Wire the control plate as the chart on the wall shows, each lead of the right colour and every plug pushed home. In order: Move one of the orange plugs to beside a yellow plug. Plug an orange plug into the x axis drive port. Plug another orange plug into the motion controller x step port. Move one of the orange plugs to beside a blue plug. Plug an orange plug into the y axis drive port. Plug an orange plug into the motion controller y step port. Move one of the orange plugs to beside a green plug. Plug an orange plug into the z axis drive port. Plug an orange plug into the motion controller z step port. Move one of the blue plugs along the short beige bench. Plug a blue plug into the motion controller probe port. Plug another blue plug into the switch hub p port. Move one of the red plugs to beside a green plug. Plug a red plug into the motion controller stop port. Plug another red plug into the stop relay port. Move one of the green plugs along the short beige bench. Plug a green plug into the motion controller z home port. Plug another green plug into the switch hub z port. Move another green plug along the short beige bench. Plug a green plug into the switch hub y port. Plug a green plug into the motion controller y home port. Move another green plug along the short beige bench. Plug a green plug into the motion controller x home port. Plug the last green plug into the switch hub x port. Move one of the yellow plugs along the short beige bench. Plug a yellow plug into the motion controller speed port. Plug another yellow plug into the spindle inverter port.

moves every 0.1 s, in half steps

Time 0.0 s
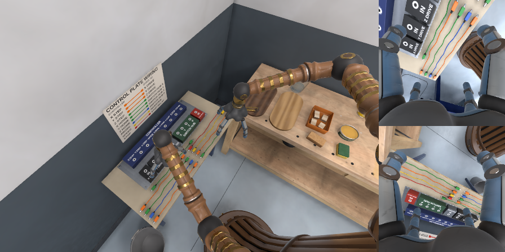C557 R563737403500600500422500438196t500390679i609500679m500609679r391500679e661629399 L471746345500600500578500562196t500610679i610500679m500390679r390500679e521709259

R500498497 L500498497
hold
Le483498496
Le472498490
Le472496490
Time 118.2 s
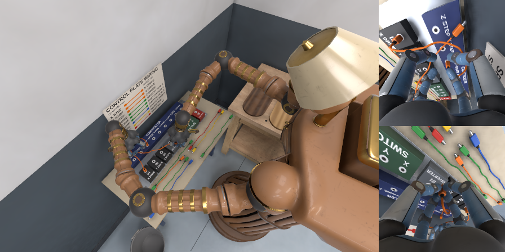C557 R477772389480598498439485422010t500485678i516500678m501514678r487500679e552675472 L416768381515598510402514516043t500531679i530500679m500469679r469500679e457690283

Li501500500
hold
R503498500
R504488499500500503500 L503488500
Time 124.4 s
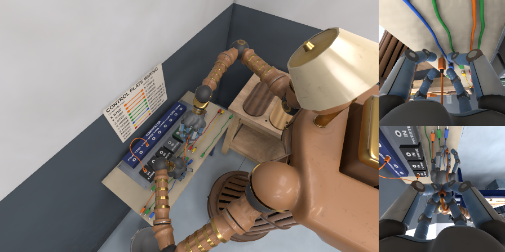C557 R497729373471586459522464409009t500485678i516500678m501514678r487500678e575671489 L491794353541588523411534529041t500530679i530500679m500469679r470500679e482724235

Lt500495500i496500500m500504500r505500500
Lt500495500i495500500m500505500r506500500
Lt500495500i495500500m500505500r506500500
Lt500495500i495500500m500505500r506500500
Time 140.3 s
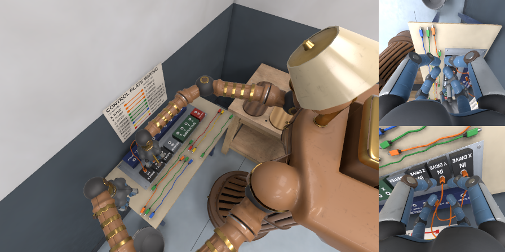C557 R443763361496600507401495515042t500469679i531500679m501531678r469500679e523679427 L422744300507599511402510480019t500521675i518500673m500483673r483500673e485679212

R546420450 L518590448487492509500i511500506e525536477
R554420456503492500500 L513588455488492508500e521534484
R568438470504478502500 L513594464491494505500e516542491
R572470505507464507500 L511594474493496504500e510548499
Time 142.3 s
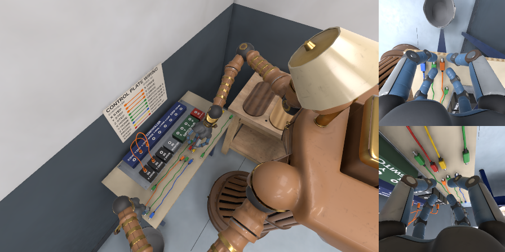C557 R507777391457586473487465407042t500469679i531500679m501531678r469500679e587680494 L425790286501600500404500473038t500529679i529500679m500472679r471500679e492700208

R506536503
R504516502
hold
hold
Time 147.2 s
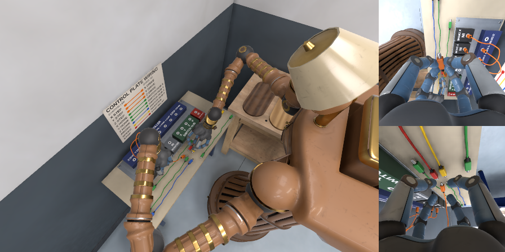C557 R508784392458586472488464407042t500469679i531500679m501531678r469500679e588684494 L464724336499600499402499480013t500517676i515493675m503484675r487508673e471666231

L562452568500504500500t501474482e466470569
L561454566500504500500t502474481e469470572
L553460560501504499500t502474481m491536471e474472567
L543466550t502474481e482472557
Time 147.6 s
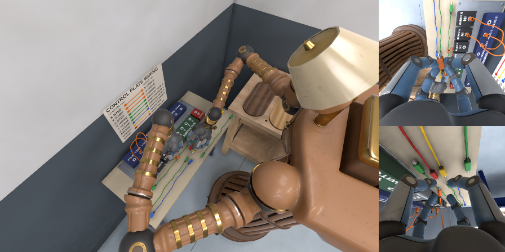C557 R508784392458586472488464408042t500469679i531500679m501531678r469500679e588684494 L475715348499600499402499483013t500517676i515493675m503484675r487508673e465658246

L532474535t502474481m490536471
L523484522t502474481
L512492510500502500500t502474481
L506496503t502474481
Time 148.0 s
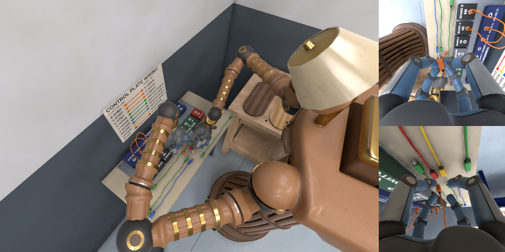C557 R508784392458586472488464408042t500469679i531500679m501531678r469500679e588684494 L480712354499600499401499484013t500517676i515493675m503484675r487508673e463655253

L503498500501500499500t502474481
Lt502474481
Lt502474481m489536471
Lt502473481
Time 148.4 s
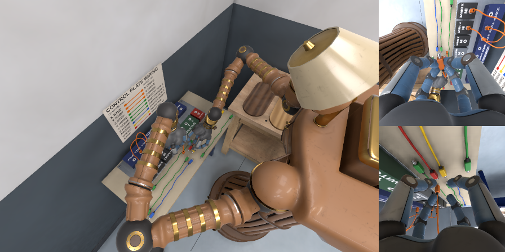C557 R508784392458586472488464407042t500469679i531500679m501531678r469500679e588684494 L480712354500600500401500484013t500517676i515493675m502484675r487508673e463655253

Lt502473481
L501500499t502473481
Lt502473481
Lt502473480
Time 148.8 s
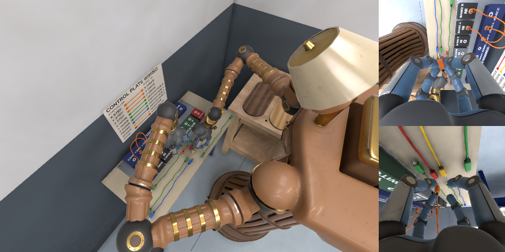C557 R508784392458586472488464408042t500469679i531500679m501531678r469500679e588684494 L479712354500600500401500484013t500517676i515493675m502484675r487508673e463655253

L504498499t502473480
Lt502473480m488536471
Lt503473480
Lt503473480
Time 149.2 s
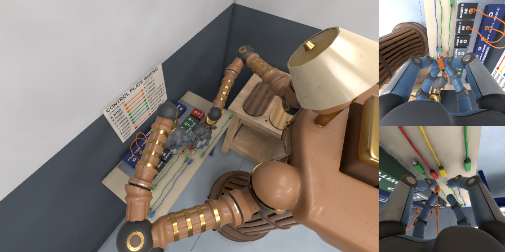C557 R508784392458586472488464408042t500469679i531500679m501531678r469500679e588684494 L480712354500600500401500484013t500517676i515493675m502484675r487508673e463655252

Lt503473480
R496502496500506500500 Lt503473480
R481510488501518501500 Lt503473480
R464520479500530503500 Lt503473480m488537470
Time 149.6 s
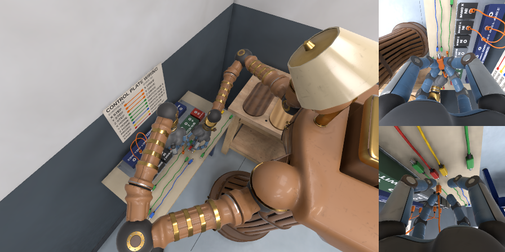C557 R505786391455586476480464409042t500469679i531500679m501531678r469500679e586689493 L480712354500600500401500484013t500517676i515493675m502484675r487508673e463655252

R450526472500540503500e461594463 Lt503473479
R446530471500538503500 Lt503473479m487537470
R449530477500526503500 Lt503473479
R458526484501514501500 Lt503473480
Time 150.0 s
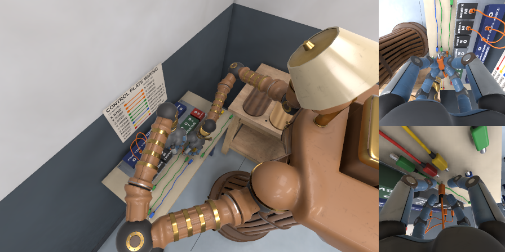C557 R493793386450586486460463416042t500469679i531500679m501531678r469500679e578707485 L479712354500600500401500484013t500517675i515493675m502484675r487508673e463655253

R471516489 Lt503473480
R485508495 Lt503473480
R496504498 Lt503473480
Lt503472480
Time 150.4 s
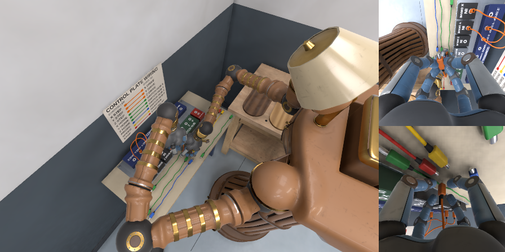C557 R489795385450586487459464416042t500469679i530500678m501531678r469500679e574709482 L480712354500600500401500484013t500517675i515493675m502484675r487508673e463655252

Lt503472479
Ri502499501 Lt503472479
Rt500505500i498499501m499497501r505500500 Lt503472479m486537469
Ri497499501m499496501 Lt503472479
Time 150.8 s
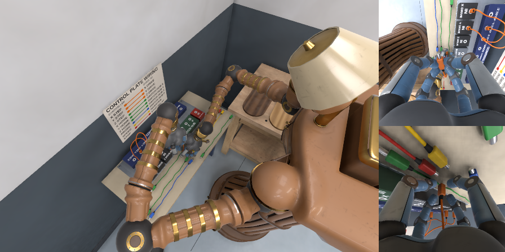C557 R489795385450586487459463416039t500471679i530500679m500530679r470500679e574709482 L479712354500600500401500484013t500517675i515493675m502484675r487508673e463655252

Rt500505500i496500500m500496500r506500500 L503498500t503472479
Rt500505500i494500500m500494500r506500500 Lt504472479
Rt500505500i495500500m500494500r506500500 Lt504472479
Rt500505500i495500500r506500500 Lt504472479
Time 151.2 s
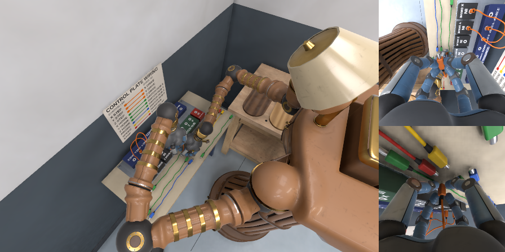C557 R489795385450586487459463416027t500478679i524500679m500524679r477500679e574710482 L479712354500600500401500484013t500517675i515493675m502484675r487508673e463655252

Rt500505500i494500500m500494500r506500500 Lt504472479
Rt500505500i494500500m500494500r506500500 Lt504472479m486537469
Rt500505500i494500500m500494500r507500500 Lt504472479
Rt500505499i494500499m500493499r507500499 Lt504472479
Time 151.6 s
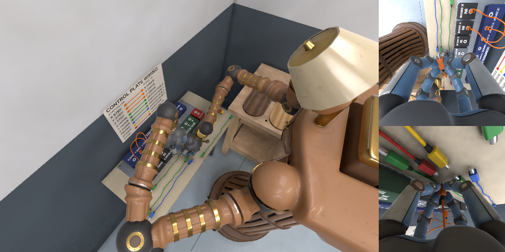C557 R489795385450586487459463416016t500483679i518500680m500518680r483500680e574710482 L479712354500600500401500484013t500517675i515493675m502484675r487508673e463655252

Rt500501500i498500499m500498499r503500499 Lt504472479
Rt500510494i484500491m500484491r516500490 Lt504472478
Rt500521486i468500478m500469478r531500477 Lt504472478
Rt500531477i456500463m500457464r543500463 Lt504472478
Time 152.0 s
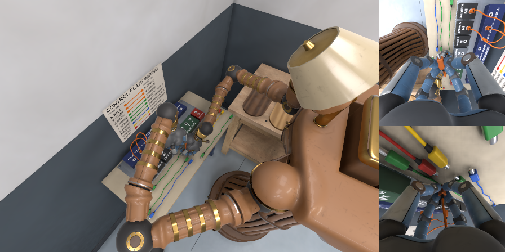C557 R489795385450586487459463416010t500485678i516500679m500515678r487500678e574710482 L479712354500600500401500484013t500516675i515493675m502484675r487508673e463655252

Rm500459466r542500465 Lt504472478m485537468
Rt500529479i457500465r541500466 Lt504472478
Lt504472478
Ri458499465 Lt504472478r529471476
Lt504472478
R503494500 L503504500t504472478
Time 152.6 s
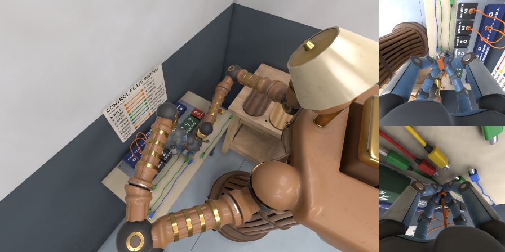C557 R489795385450586487459463416009t500486678i516500678m500515678r487500678e574710482 L479712354500600500401500484013t500516675i514492675m502484675r487509673e463655252

R506482503 L500520497503500497500t504472478
R507466505 L497544494510500493500t504472478
R508446506500496500500e501456516 L496572490516500488500t504472478e512586451
R508430506500488500500e500434521 L493592487520500487500t504472478e517604441
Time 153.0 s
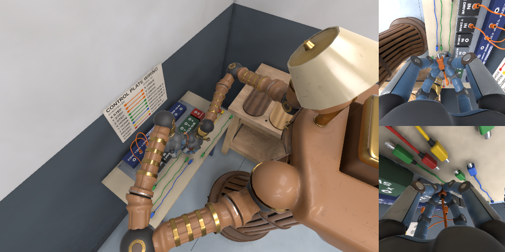C557 R490788386450585487460463416009t500486678i516500678m500515678r487500678e575704484 L479722353505600507401506484013t500517675i514492675m502484675r487509673e464666246

R513424502500480500500e502420523 L493600490522500485500t504472478e527614440
R513424496500474500500 L496602493520500487500t504471478m485538468e532614443
R510424493501472499500 L497602494519500488500t505471478e537610452
R506422489500470497500 L499602496519500488500t505471478e543606458
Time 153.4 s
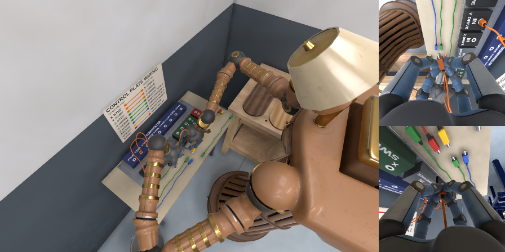C557 R492771385453586479475464410009t500486678i516500678m500515678r487500678e575686488 L477745352516596522403519486013t500516675i514492675m501484675r487509673e471691234

R505420485499470499500 L500604500519500488500t505471478e545602467
R501416483500470500500 L503604503517498489500t505471478m484538468e546596474
R499416482500470500500 L505602506514498492500t505471478e543588485
R498414477499470499500 L508600509513500493500t505471478i467528472e540580493
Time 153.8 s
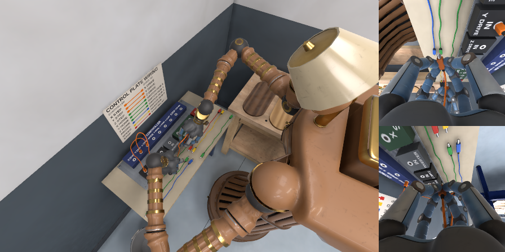C557 R493753381459586469496465407009t500486678i515500678m500515678r487500678e574665488 L477768353525591534405530489013t500516675i514492675m501484675r487509673e481712227

R497414476499472499500 L509598513510500493500t505471478e535572500
R495416474500474500500 L509592513509498495500t505471478e531562507
R495422474500474500500 L509578513t505471478
R495432477499478499500 L509560510503500500500t505471478
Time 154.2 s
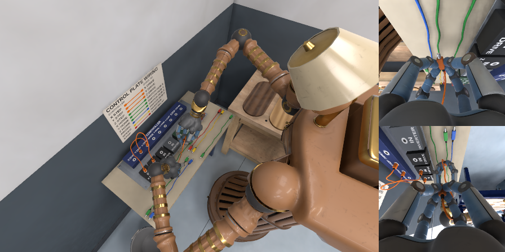C557 R492735375467586462515465407009t500486678i515500678m500515678r487500678e573651485 L479788356529587540407535491013t500516675i514492674m501484675r487509673e488726228

R498452486499486499500 L508538506t505471478
R499472493500492500500 L504520502t505471478
R502486496 L503506500t505471478
Lt505471478
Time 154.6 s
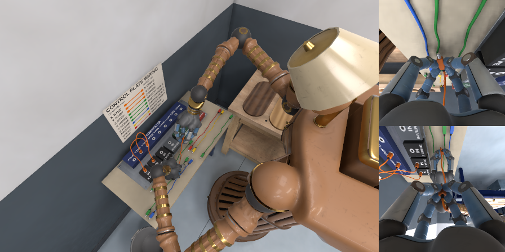C557 R491728372470587460522465409009t500486678i515500678m500515678r487500678e572649484 L480794357529587541407536492013t500516675i514492674m501484675r487509673e490729229

Lt505471478
Lt505471478
Lt505471478
Lt505471478
Lt503482488i475514483m493527481r522485486
Lt500497498i496503498m498505497r503497498
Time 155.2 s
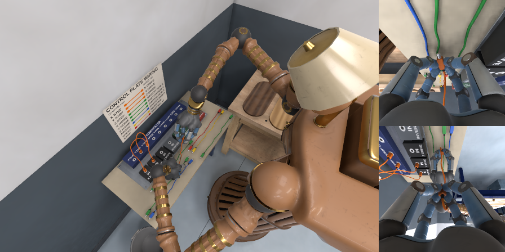C557 R491728372470587460521465409009t500486678i515500678m500515678r487500678e572649484 L480794357529587540407535492014t500517675i514492675m501484675r487509673e490729229

Lt500501500i501500500m500499500r499500500
Lt500501500i501500500r498499500
Lt500501499i501501499m499499499r498499500
Lt500501499i501501499m499499499r498499500
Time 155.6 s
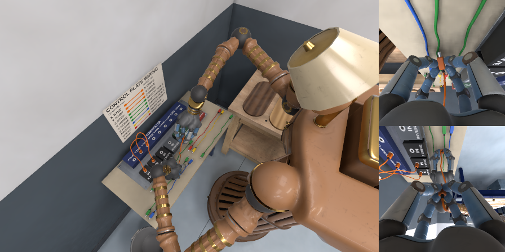C557 R491728372470587460521465409009t500486678i515500678m500515678r487500678e572650484 L480794357529587540407535492020t500520676i517491675m502481676r484510674e490729229

Lt500508501i510504501m499491501r490496502
Lt500512502i514505503m499488502r485495504
Lt500511503i514507504m499488503r485492505
Lt500505502i507505502m499494502r492494503
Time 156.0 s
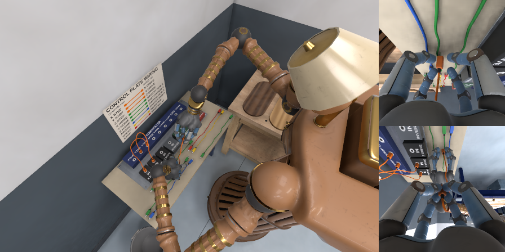C557 R491728372470587460521465409009t500486678i515500678m500515678r487500678e572650484 L480794357529587540407535492040t500531678i529496678m501471677r472504677e490729229

Li502503501
Lt500499500
hold
Li500501500
